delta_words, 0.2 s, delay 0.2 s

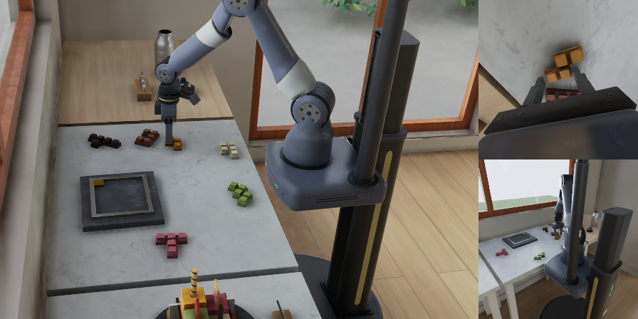R -164 985 1762, 0 100 1, 8 1 -100, 58. Base. Camera 1836, 3 52 86, 100 -6 0

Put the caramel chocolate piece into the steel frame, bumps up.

R down 4 tipaway 0 close 5 B500500500
